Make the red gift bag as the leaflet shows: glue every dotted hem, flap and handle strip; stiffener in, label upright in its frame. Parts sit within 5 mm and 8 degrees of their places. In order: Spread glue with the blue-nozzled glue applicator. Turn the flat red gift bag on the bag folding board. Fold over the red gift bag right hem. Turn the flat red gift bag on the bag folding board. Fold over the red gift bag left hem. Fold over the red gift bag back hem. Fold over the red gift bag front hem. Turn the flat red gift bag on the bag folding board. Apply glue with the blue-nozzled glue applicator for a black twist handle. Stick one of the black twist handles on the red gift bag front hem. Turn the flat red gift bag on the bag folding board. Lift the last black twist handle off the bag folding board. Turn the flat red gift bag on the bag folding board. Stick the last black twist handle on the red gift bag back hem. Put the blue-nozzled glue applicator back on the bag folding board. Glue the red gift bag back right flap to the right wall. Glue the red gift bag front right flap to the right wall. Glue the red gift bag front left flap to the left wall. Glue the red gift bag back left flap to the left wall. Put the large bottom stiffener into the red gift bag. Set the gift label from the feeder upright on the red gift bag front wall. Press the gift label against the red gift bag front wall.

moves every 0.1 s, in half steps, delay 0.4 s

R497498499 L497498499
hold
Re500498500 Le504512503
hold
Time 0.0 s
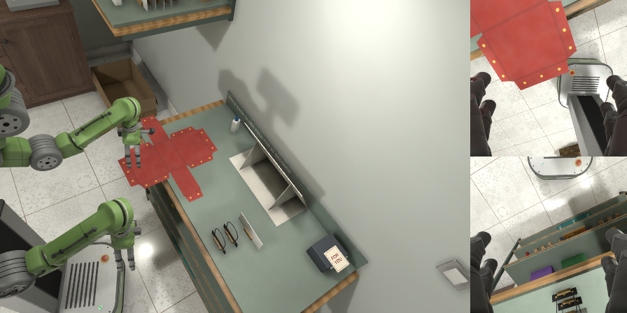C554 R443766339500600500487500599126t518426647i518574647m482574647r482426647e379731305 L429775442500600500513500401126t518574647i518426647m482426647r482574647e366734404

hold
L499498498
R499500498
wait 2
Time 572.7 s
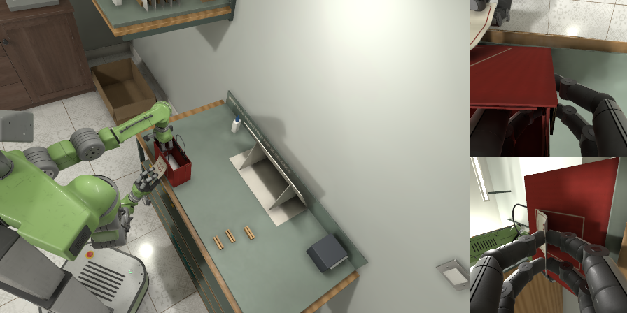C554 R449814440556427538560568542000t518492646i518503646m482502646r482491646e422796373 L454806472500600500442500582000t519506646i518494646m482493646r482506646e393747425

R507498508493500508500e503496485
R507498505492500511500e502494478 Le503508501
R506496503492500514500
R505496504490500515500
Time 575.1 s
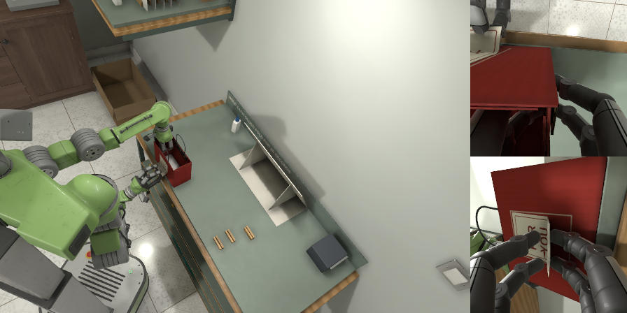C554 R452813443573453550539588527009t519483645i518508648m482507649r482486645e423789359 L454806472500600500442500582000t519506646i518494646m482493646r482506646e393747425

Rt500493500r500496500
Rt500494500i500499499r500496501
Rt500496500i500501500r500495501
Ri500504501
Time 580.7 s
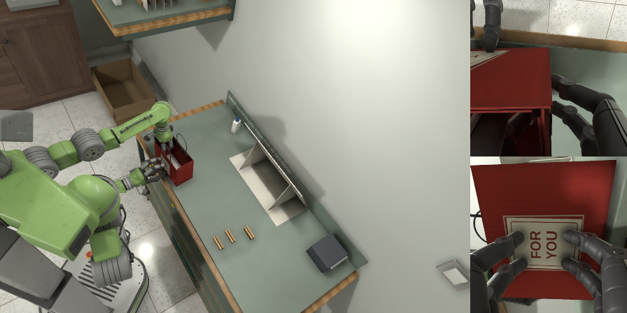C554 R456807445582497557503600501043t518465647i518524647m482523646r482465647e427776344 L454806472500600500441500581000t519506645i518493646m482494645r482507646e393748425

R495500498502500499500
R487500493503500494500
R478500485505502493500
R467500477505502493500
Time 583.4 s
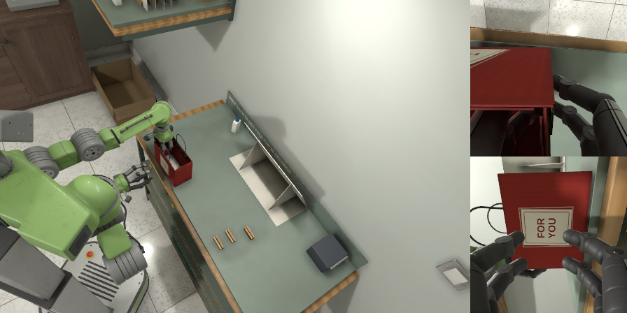C554 R440807435582500557500600500043t518465647i518524647m482524647r482465647e430777341 L454806472500600500442500582000t519506645i518493646m482494646r482507646e393747425

R462486473 Lt500502499i500498499m500498499r500502499
R466488475 L496488497t500508500i500491500m500492500r500508500
R473490481502500499500 L496458497t500514501i500486500m500486501r500514500
R481492486 L498430497500498500500t500511501r500512501
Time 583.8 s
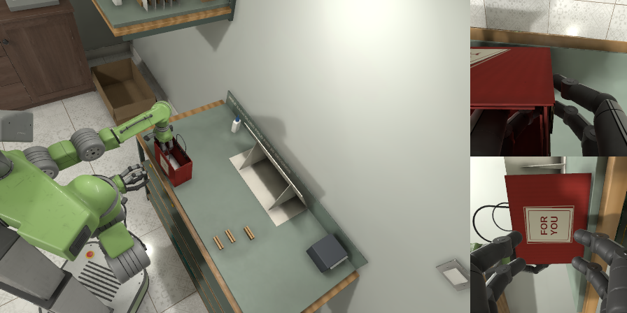C554 R436805431582500557500600500059t518463647i518537647m482537647r482463647e431777341 L454806472500600500442500582001t519509646i518491647m482492646r482509647e393747425

R489494492 L498416497i500493500
L499414498500498500500r500502500
L497414499500498500500
L493420504e504452507
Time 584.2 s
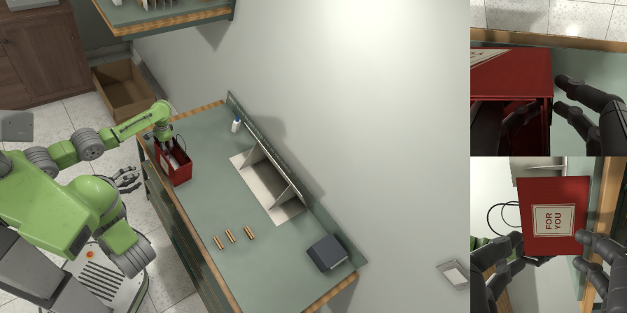C554 R429803426582500557500600500059t518462647i518538647m482538647r482463647e432777342 L454803472500600500442500582017t519517646i518484646m482484646r482516646e393746425

L486434512e502466512
L486448512e503474514
L498456497e506470503
Re498496501 L509456483e509468495
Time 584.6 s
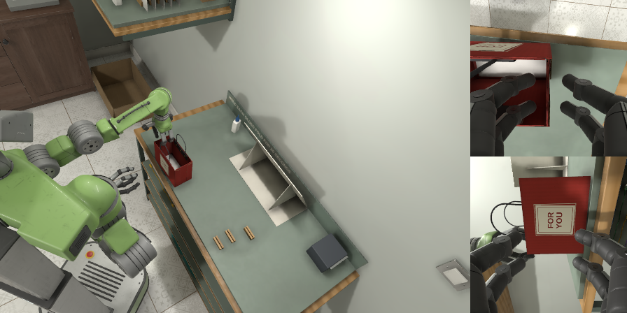C554 R428802425582500557500600500059t518462647i518538647m482538647r482463647e432777342 L454785471500600500441500581030t519523646i518477646m482477647r482523646e393735425

Re498500501 L507448484e511468499
Re500504500 L501454493e506472503
L497472499
hold
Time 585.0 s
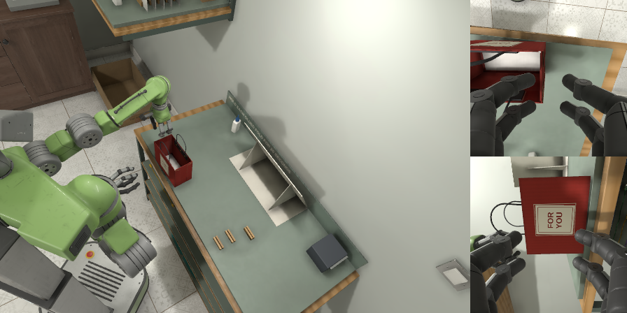C554 R428802426582500557500600500059t518462647i518538647m482538647r482463647e431777342 L453773473500600500441500580030t519523646i518477646m482477647r482522646e394728427

L497500499500498500500
hold
hold
L492482502t500505500i500495500m500495500r500505500
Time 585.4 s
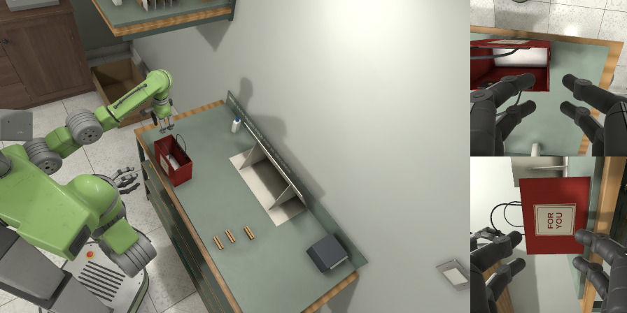C554 R428802425582500557500600500059t518462647i518538647m482538647r482463647e432777342 L454764471500600500441500581030t519523646i518477646m482477647r482522646e395722426

L489466509t500511500i500490500m500490500r500511500
L484448513t500514500i500486500m500486500r500515500
Re500502500 L480440518e497460515
L479436521r500506500
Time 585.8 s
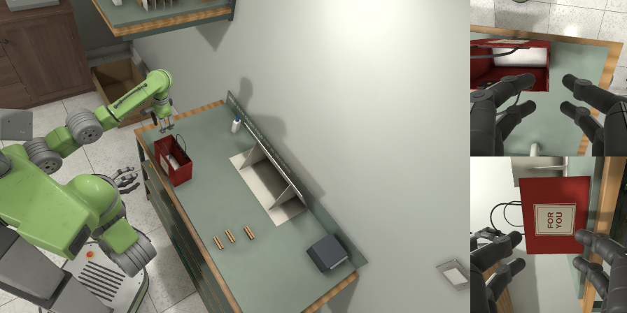C554 R428802426582500557500600500059t518462647i518538647m482538647r482463647e432777342 L454765472500600500440500580030t519523646i518477646m482477647r482522646e395722426

L481444520
L484458513
L490474506
L494488501
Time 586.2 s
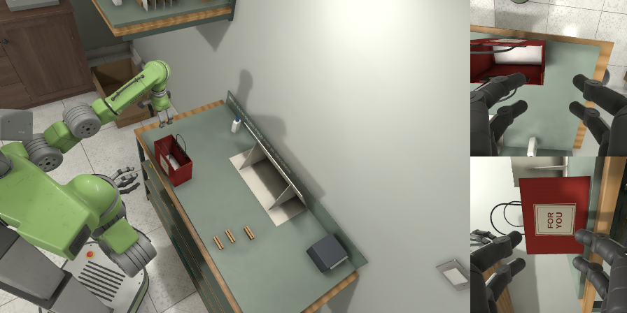C554 R428802426582500557500600500059t518462647i518538647m482538647r482463647e432777342 L452755475500600500440500580056t519536646i518464646m482465647r482536646e394715428

hold
L497498499
hold
hold
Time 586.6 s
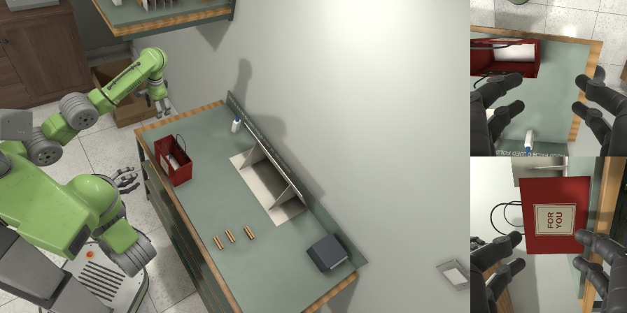C554 R428802426582500557500600500059t518462647i518538647m482538647r482463647e432777342 L449746478500600500440500580059t519538646i518462646m482462647r482537646e393707430

hold
hold
hold
hold
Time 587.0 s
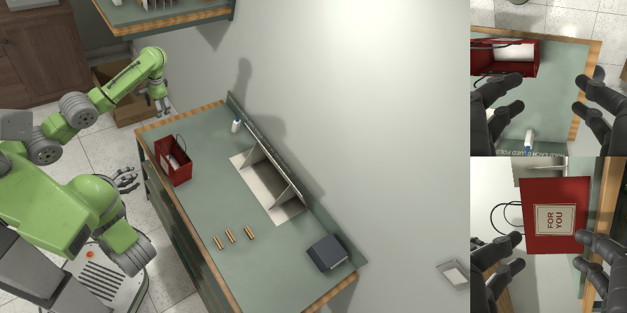C554 R428802426582500557500600500059t518462647i518538647m482538647r482463647e432777342 L449746478500600500440500580059t519538646i518462646m482462647r482537646e393707430

hold
hold
hold
hold
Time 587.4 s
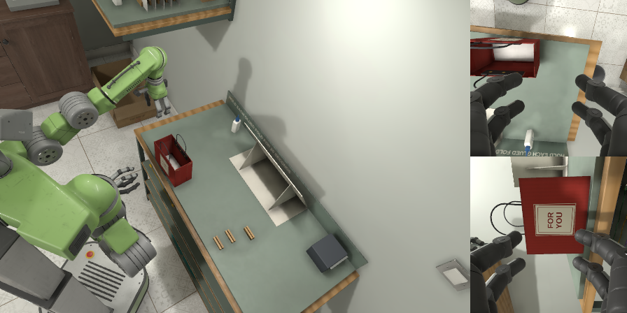C554 R428802426582500557500600500059t518462647i518538647m482538647r482463647e432777342 L449746478500600500440500580059t519538646i518462646m482462647r482537646e393707430

done
